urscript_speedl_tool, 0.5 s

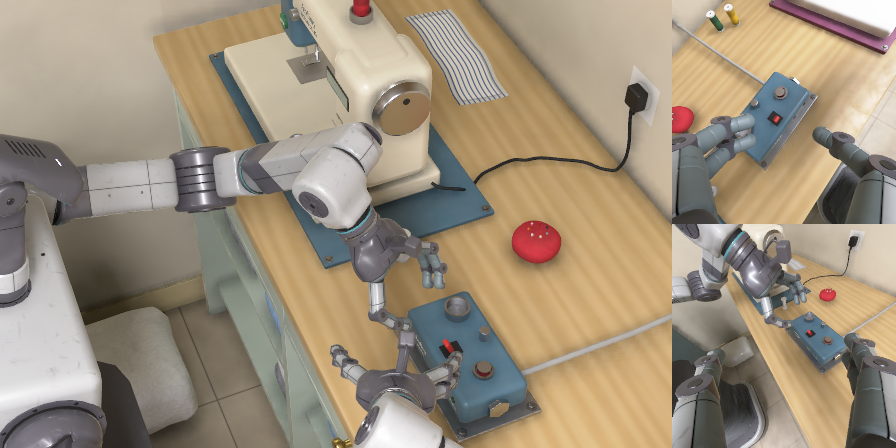R 58 1139 840, 5 54 84, 99 8 -11, 126, tips 0 -75 146, 12 74 147, -12 74 147. L 100 1227 1005, 54 82 -19, -54 17 -83, 59, tips 0 39 137, 12 -38 138, -12 -38 138. Camera 1362, -1 73 69, 100 2 0

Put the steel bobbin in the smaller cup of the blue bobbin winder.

halt
